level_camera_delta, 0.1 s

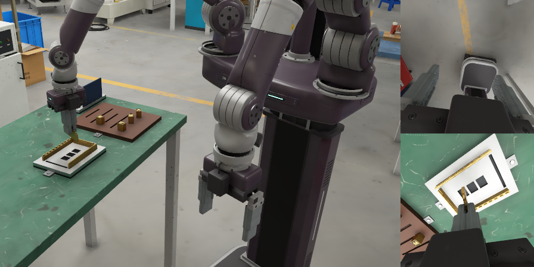R -349 568 1083, 0 100 1, -71 1 -70, 4. L 76 492 610, 0 100 0, -73 0 69, 94. Base. Camera 1459, 2 46 89, 100 -5 0

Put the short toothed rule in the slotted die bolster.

R485501452499473500496 L500500500500500500500 B500500500
